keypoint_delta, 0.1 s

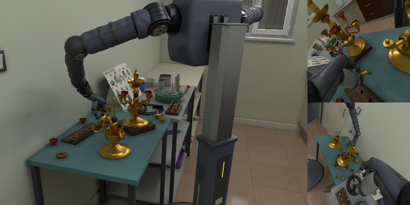R 182 167 1543, 0 100 0, -96 0 -28, 25, tips 15 19 124, 15 74 125, 6 44 74, -10 40 66, -21 40 59. L -284 538 1292, -5 100 -4, -83 -7 -55, 0, tips 16 -36 124, 17 -58 125, 7 -45 63, -10 -43 56, -22 -42 51. Base. Camera 656, 1 33 94, 100 -3 0

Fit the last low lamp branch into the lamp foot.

R500500500496500498505500501t500500500i500500500m500500499r500500500l500500500 L525492484500501508495500498t502485495i502514495m500500500r500500500l500500500
